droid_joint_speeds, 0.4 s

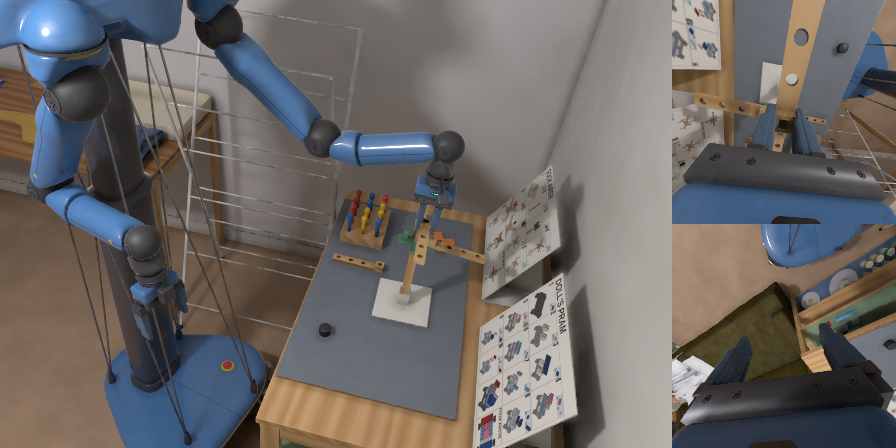R joints 8 -40 136 0 -88 0, 224 -236 973, 14 -2 -99, 14 99 0, 94. L joints 5 46 63 4 -112 101, 665 253 1119, -4 -7 -100, -97 -24 6, 25. Torso joints 836. Base. Camera 927 -877 2004, -32 71 -63, 88 46 7

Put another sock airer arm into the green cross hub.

[-0.01, -0.01, 0.01, 0.00, 0.01, 0.01, 0.00, 0.01, -0.07, -0.09, 0.01, 0.09, 0.01, 1.00, 0.000, -0.001, 0.001, 0.001]
